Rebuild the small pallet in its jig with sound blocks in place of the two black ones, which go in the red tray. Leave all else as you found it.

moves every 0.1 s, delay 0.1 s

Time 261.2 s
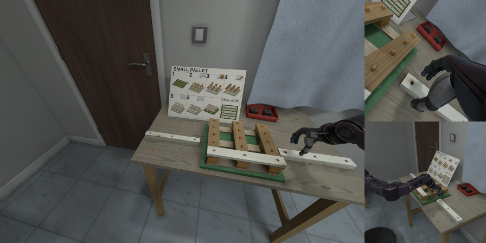C538 R620605339498600500520501598047t512509605i520569606m506569605r492534555l482533550e618556249

R551521506
R549522506
R542523505
R532521504e493506521
R516514502e496503514
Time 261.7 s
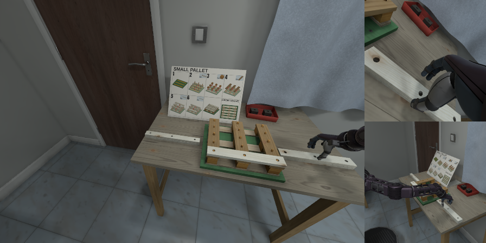C538 R642616342499600500520500598047t512509605i520569606m506569605r492534555l482533550e615559257

R505505501
hold
hold
hold
R498503498
R498507497499499500500
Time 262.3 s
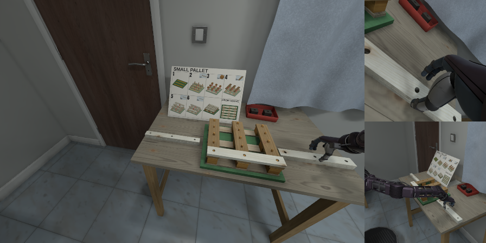C538 R644617342500600500520500598047t512509605i520569606m506569605r492534555l482533550e615559259

R498510497
R499510499
R499507500
R499503500
hold
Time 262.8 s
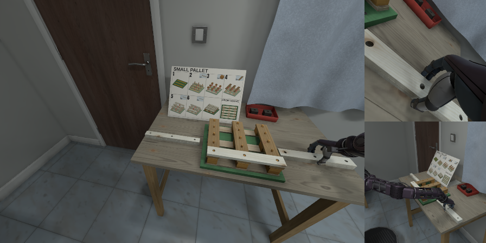C538 R644622341500600499519501598047t512509605i520569606m506569605r492534555l482533550e614561260

R498499499
hold
hold
Rt500505500i500495500m500495500
hold
Rt500505500i500495500m500495500
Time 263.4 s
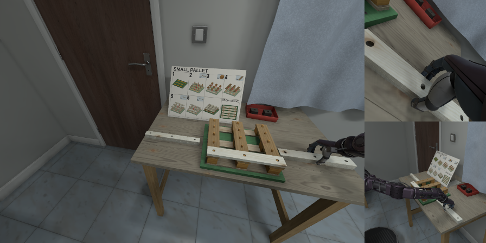C538 R644622341500600500519501598040t513513605i520566606m506566605r492534555l482533550e614561260

Rt500504500i500494500m500495500
Rt500499500i500497500m500495500
Rt500505499i499497499m500498499l501500499
Rt501514497i499494498m500496498r500500498l501500498
Rt502523495i499491498m499493497
R499493499i499490498m499491497r500500497l501500498
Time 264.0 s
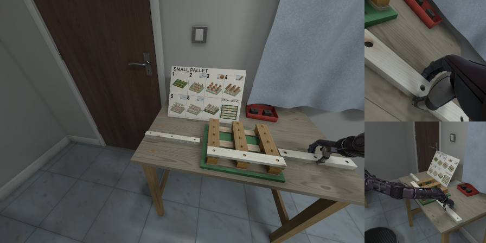C538 R644622341500600499519501598036t513515604i520563605m506563605r492534554l482533549e614561260

R499484499t502521495i499488498m499490497l501500498
R496470500r500500498
R490457502r500500498l500500498
R479452504r500500498l500500498
R465458507
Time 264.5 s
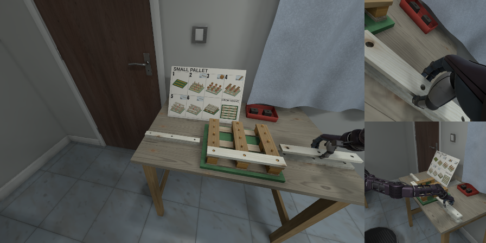C538 R642609342500600500519500598035t513515604i520563605m505563605r492534551l483533546e616556256

R454468509t501521495r500500498l500500498
R448476510e499490501
R446481511e497488506
R445485511e496491509
R444489511r500501499l500501499e495494512
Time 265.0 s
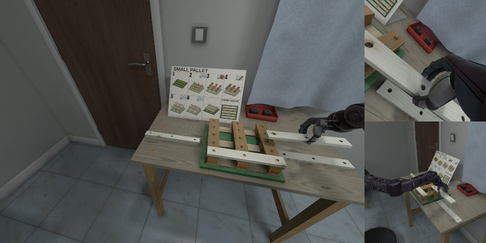C538 R619595347500600500520500598035t512515604i520562605m505563605r492533549l482533544e615551257

R442491511e493493516
R443494511e490490521
R444496511
R443499510r500501499l500501500
R443502510
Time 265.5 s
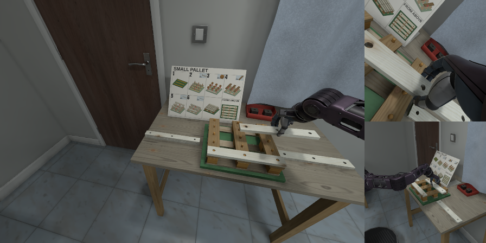C538 R591592352500600500520500598035t512515604i520562605m505563605r492534548l482534543e610547267

R444507510
R447514510e480496529
R459521507e483500524
R478523504e491504513
R493518500
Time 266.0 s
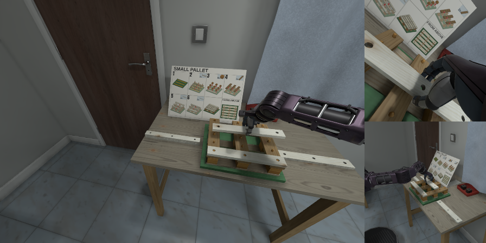C538 R567599357500600499520501598035t512515604i520562605m505563605r492535547l482535543e602546280

R499509499
hold
hold
hold
R500499499
R501500500500500502500
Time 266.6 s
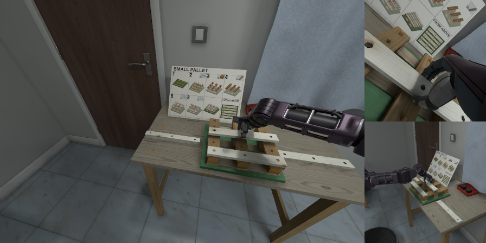C538 R566603357500600500519500598035t512515604i520562605m505563605r492535547l482535543e602547280

R501502501500500503500
R501503500
R500503500
R499503499
R499504499
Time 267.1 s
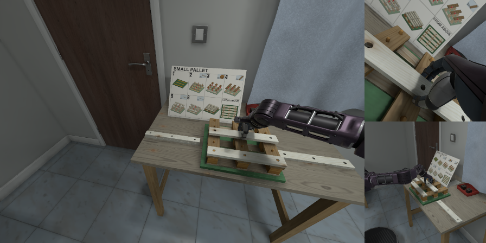C538 R567604358497600499519501598035t512515604i520562605m505563605r492535547l482535543e602548280

R499504499
R499504499
R499504499
R499504499
hold
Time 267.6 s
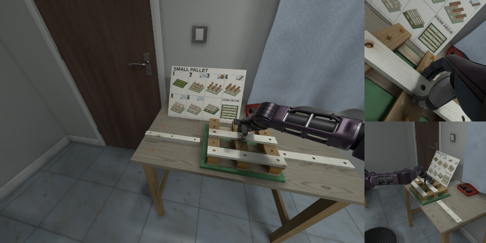C538 R567607358497600499519501598035t512515604i520562605m505563605r492535547l482535543e602549280

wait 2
Rt501511498i499494499m500495499
Rt500501500i500500501m500499500
Rt500498500i500502500m500502500
Rt500496500i500504500m500504500
Rt500495500i500506499m500506500r500500501l500500501
R499497500r500499505l500499503
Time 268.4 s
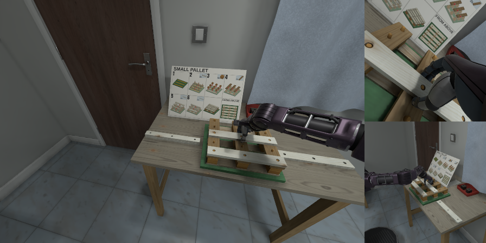C538 R567607358497600500519501598043t512511604i520567606m505567605r492535547l482535543e602549280

R500487499t501498500m500505500r500499504
R504476499m500501500l501499504
R520472495r500500502l501499503
R536476492i500499500l501499503
R549487489r500500502
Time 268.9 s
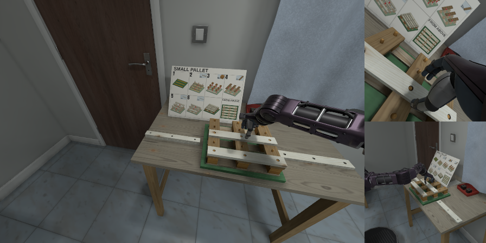C538 R574598356497600500520501598048t513509604i520570605m505570605r492534553l482533548e606547275

R552497488500501499500e517503473
R553505488r500500502l500500501
R552509488t500501500
R552513488500500499500
R551514488
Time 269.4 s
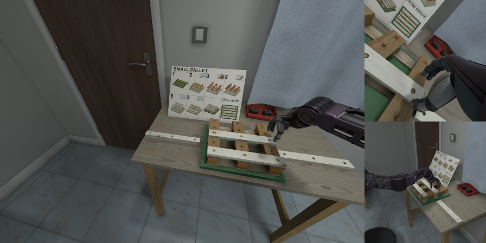C538 R601600351498600499520501598047t513509604i520569605m505570605r492534555l482532550e613551262

R551516488
R550517488
R550519489500500499500
R550520489
R549521489501501498500
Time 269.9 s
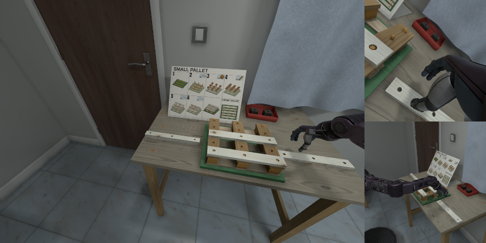C538 R626609345498600499520501598047t513510604i520569605m505570605r492534555l482532550e616556257

R547523489
R539523490
R529521493
R515513496e498504508
R505505499e499499506
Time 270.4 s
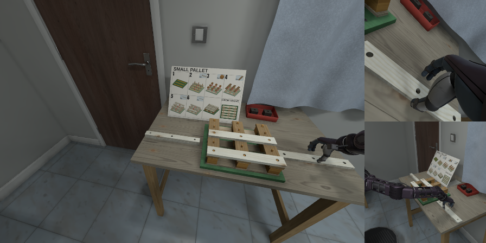C538 R644620341499600500521500598047t513510604i520569605m505570605r492534555l482532550e615560259

Re499498502
hold
hold
R498502499500499500500
R497506499500498499500
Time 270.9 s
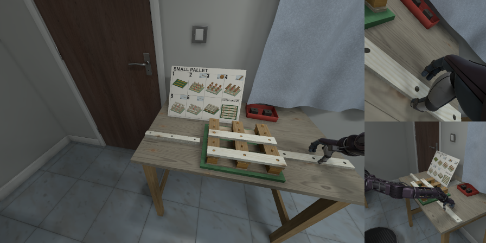C538 R644620341500600500520500598047t513510604i520569605m505570605r492534555l482532550e615560259

R497510499
R498511499
R499507499
hold
hold
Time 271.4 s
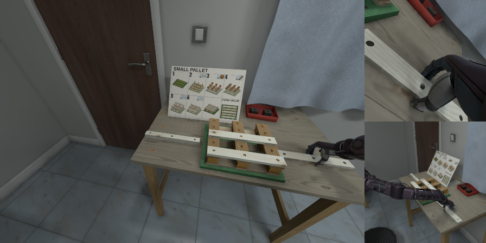C538 R644625341501600500519500598047t513510604i520569605m505570605r492534555l482532550e614561260

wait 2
Rt500505500i500495500m500495500
hold
Rt500505500i500495500m500495500
Rt500504500i500495500m500495500
Rt500499500i500501500
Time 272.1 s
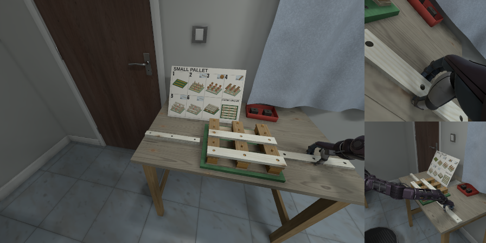C538 R644625341500600500519500598037t513514605i520564605m505564605r492534555l482532550e614561260

Rt500504500i500499500m500499500
Rt501513498i500495499m500496499r500500499l500501498
Rt501521496i499491499m500493498r500500497l500500498
R499497500t501521495i499490498m500491497l501500498
R499489500t501521495i499488498m500489497l501500498
R498477500m500488497r499500498
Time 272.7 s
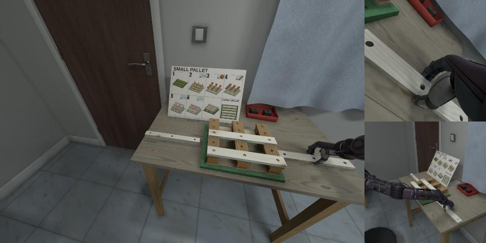C538 R644623341500600500519500598035t513516604i520563605m505563605r492534552l483533548e614561260

R496462501r499500498l500500498
R493451503m500489497r500500498l500500498
R484448508
R475452513r500501498l500500498
R465460519
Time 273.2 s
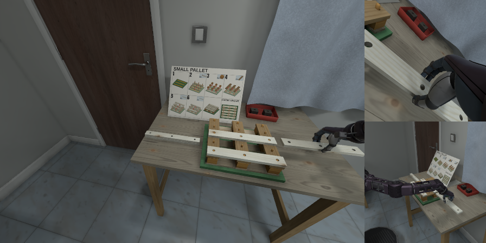C538 R639601345501600500519500598035t513516605i520563605m506563605r492534549l482533545e615554258

R459467523e493484515
R455475525t502522495r500501498l500501499
R452480526
R450486527
R450489527
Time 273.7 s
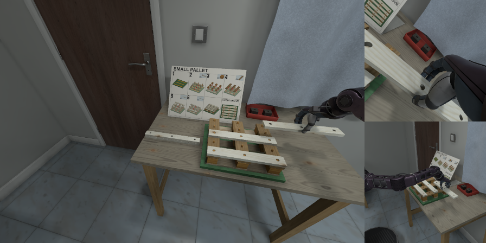C538 R617589357501600500519500598035t513516605i520563605m506563605r492535547l482534543e611548267

R450494527
R449497528e479490529
R449501528e476490531
R450503527
R450507526
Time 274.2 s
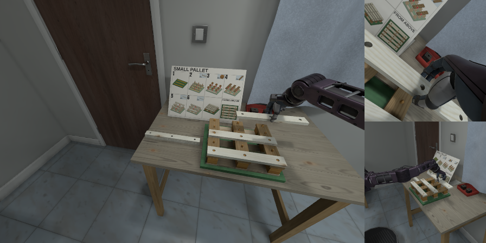C538 R592589371501600500519500598035t513516605i520563605m506563605r492535547l482534543e600543282

R451511526t503522494r500501500l500501500
R454518525
R460524521
R474525512
R489522504
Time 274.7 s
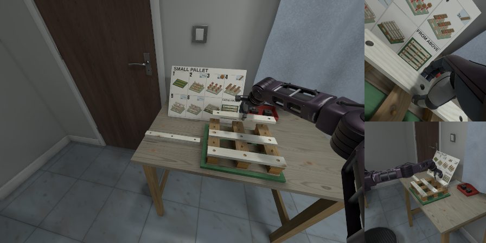C538 R572599382501600500519500598034t514516604i520563605m506563605r492536547l482535543e587547294

R498514500
hold
hold
hold
hold
hold
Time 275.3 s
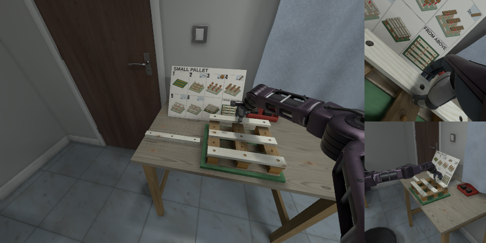C538 R571602383501600500519500598034t514516604i520563605m506563605r492536547l482535543e586549295

R499498498
hold
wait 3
R501500500500499500500e499499501
R502501501e499500500
R502503501e499501500
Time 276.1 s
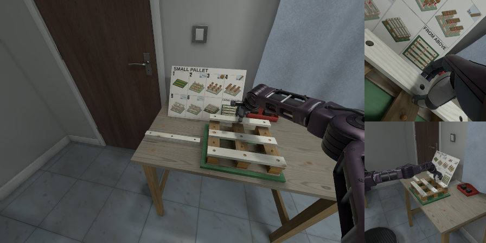C538 R572603383500600500518500598034t514516604i520563605m506563605r492536547l482535543e586549295

R500504500
R499504499
R499503499
R499504499
R499504499
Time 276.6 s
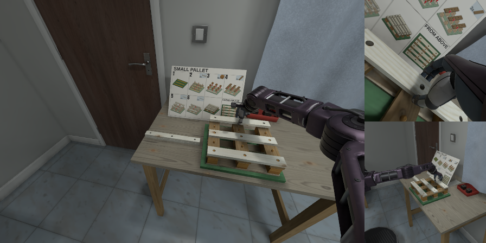C538 R572605383501600500518500598034t514516604i520563605m506563605r492536547l482535543e586550295

R499504499
R499503498
hold
R500500499
hold
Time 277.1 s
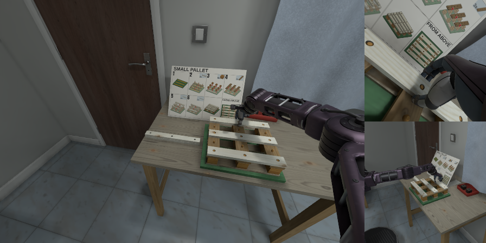C538 R572607383500600500518500598034t514516604i520563605m506563605r492536547l482535543e586551295

R499499499t501521495
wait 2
Rt500511498i499494499m499494498
Rt501500500i500500501m500499500
R499498499t500498500i500502500m500502500
Rt500496500i500504500m500504500
Rt500495500i500506500m500506500r500500501l500500501
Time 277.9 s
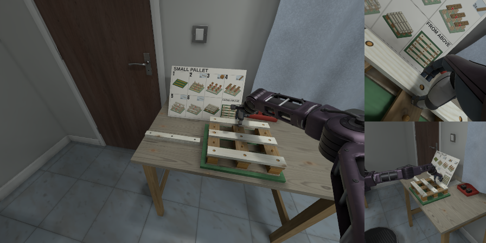C538 R572606383501600500518500598040t514513605i520565606m505565605r492536547l482535543e586551295

R499497499t499496500i500504500m500504500r500500503l500499503
R497487499t499498500i500501500r500499504l500499502
R493475499t499500500r500498506l501499504
R477470497l500500503
R460474494r500499503e490482503
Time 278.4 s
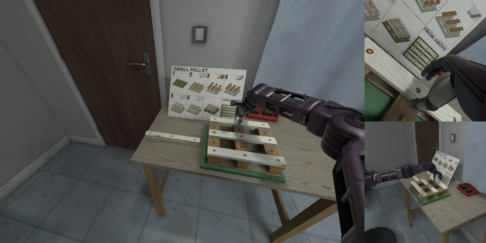C538 R569599383500600500518500598047t513509605i520569606m505569605r492534554l482534547e585547295

R447485492500500500500l500500501e485484506
R442494492r500500501l501499502e480488509
R442502492e477494511
R443506492e475498512
R443510492e472500513
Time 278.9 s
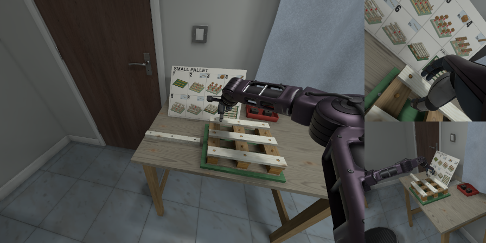C538 R542596379501600500519500598047t513509605i520569606m505569605r492534555l482533550e575542300

R443512492e469502513
R443514491500501500500e466504513
R444516491e464506512
R445517492e462508511
R445519492e459511510
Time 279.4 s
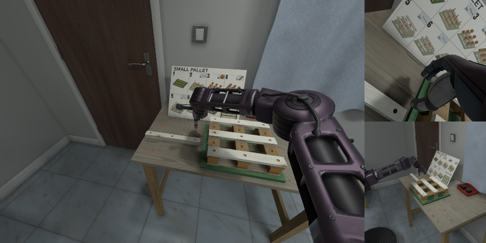C538 R514604375501600500520500598047t513509605i520569606m505569605r492534555l482533550e558544306

R446520492e458514508
R448522492e457517506
R457523494e463518503
R467521495500500501500e470517502
R481514497
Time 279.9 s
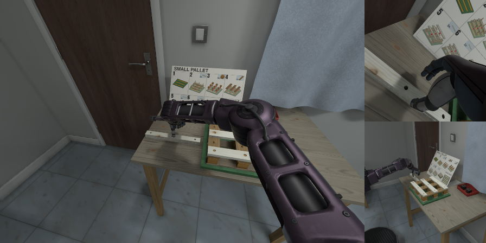C538 R491615372500600500520500598047t513509605i520569606m505569605r492534555l482533550e539552309

R493505498
hold
R500499499
hold
R500501499t500505500i500495500m500495500
R501504500500501499500
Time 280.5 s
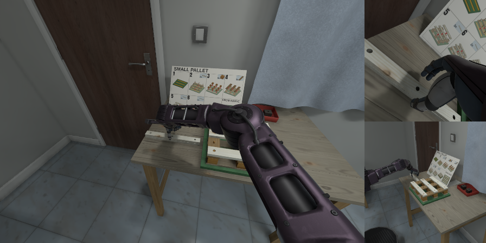C538 R489617372500600500520500598046t513510605i520568606m505569605r492534555l482533550e537553309

R501509501t500505500m500495500
R500514500i500498499
R499513499t500510499i499494499m500495499r500500499l500500499
Rt500501500i500499500m500499500r499500500l500500501
Ri500501500m500501500l500500501
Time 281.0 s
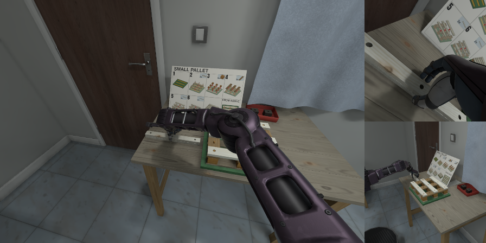C538 R490622372500600500520500598029t513519604i520561605m505561605r492534555l482533549e536557309

Rr500500501
hold
Rt500505500i500496500m500495500
Rt500506500
Rt500506500i500496500m500495500
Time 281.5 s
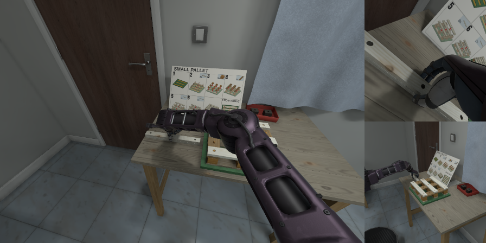C538 R490622372500600500520500598027t513520605i520560605m505560605r492534556l482533551e536557309

Rt500505500i500496500m500495500
Rt500501499i500500501m500499499
Rt500509497i499497499m500496498r500500499l500500499
Rt501517495i499493498m499493497r500500497l500500498
Rt502522493i499490497m499490496l501500498
R500498499t502520494l501500498
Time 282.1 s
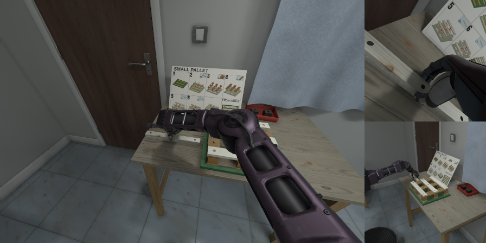C538 R490622372500600500520500598023t513522604i520558605m505558605r492534554l482533549e536557309

R500490499m500489497r500500498l501500498
R500479500m500490497r500500498
R500463499r500500498l500500498
R504450498e509470498
R517448493r500500498l500500498e523464496
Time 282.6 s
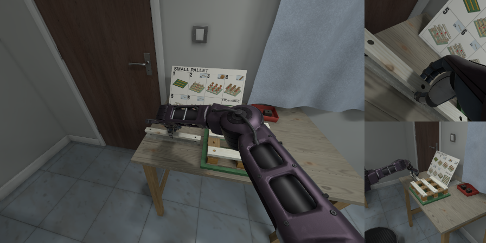C538 R490612372500600500520500598023t513522604i520558605m505558605r492534551l483533546e539549308

R531456488e538466493
R545466483e551471490
R551475480r500501498l500501498e555477487
R554483479e556483483
R554488478e555488480
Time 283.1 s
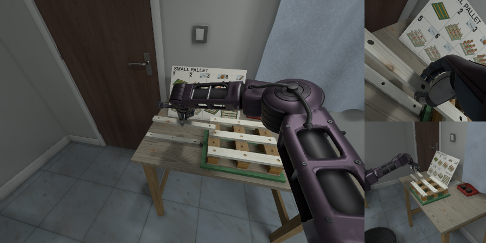C538 R509593366500600501520499598023t513522604i520558605m505558605r492534549l482533544e562535303

R555492478e554493477
R556494478r499501499l500501500e553496473
R557498478e551500470
R556501477e548504468
R556504477e547507465
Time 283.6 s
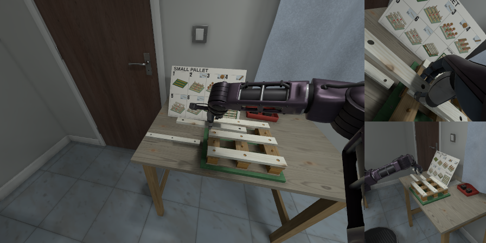C538 R537590355500600501520499598023t513522604i520558605m505558605r491536547l482535543e588534289

R555507478e543512464
R552514479e539516464
R548520481e533519467
R531525487
R513524494
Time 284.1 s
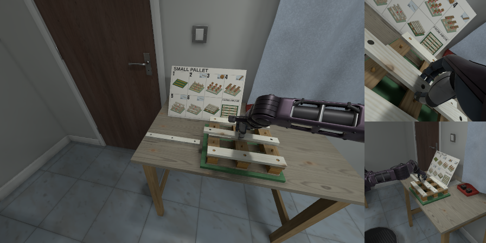C538 R563597345500600500521500598023t513522604i520558605m505558605r491536547l482535543e605542274

R501516498
R499506499
hold
hold
R499500500500499499500
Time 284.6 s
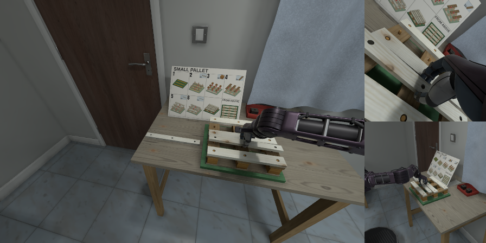C538 R564603344500600500520500598023t513522604i520558605m505558605r491536547l482535543e606544274

R498501500501498498500
R498502499
R498503499
R499504499500499500500
R499505499
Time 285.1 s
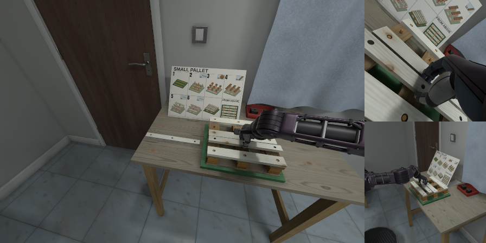C538 R564604344502600501518499598023t513522604i520558605m505558605r491536547l482535543e606544274

R499505499
R499504499
R499504500
R499504500
R499503499
